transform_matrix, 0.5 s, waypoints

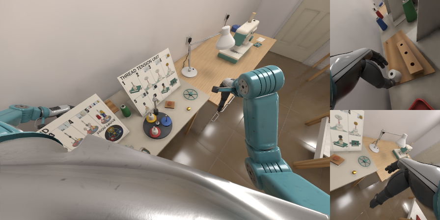R 456 -123 1143, 0 0 -100, 100 0 0, 96, tips 15 -12 123, 21 106 124, 4 106 125. L 234 675 915, 0 0 -100, -98 19 0, 50, tips 15 -14 125, 24 -79 125, 6 -79 125. Base. Head 17 58. Camera 89 21 1531, 51 16 -84, 30 -95 0
right matrix: 0.000 1.000 -0.001 0.456 1.000 0.000 0.000 -0.123 0.000 -0.001 -1.000 1.143; gripper: 0.096; thumb: 0.015 -0.012 0.123; index: 0.021 0.106 0.124; middle: 0.004 0.106 0.125
left matrix: -0.191 -0.982 -0.001 0.234 -0.982 0.191 0.002 0.675 -0.002 0.001 -1.000 0.915; gripper: 0.050; thumb: 0.015 -0.014 0.125; index: 0.024 -0.079 0.125; middle: 0.006 -0.079 0.125
base: 0.000 0.000 0.000
head: 0.303 1.004

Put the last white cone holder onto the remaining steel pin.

right matrix: 0.000 1.000 0.000 0.456 1.000 0.000 0.000 -0.123 0.000 0.000 -1.000 1.143
left matrix: -0.191 -0.982 -0.001 0.234 -0.982 0.191 0.002 0.674 -0.002 0.001 -1.000 0.888; gripper: 0.033; thumb: 0.016 -0.023 0.125; index: 0.024 -0.071 0.125; middle: 0.006 -0.069 0.125
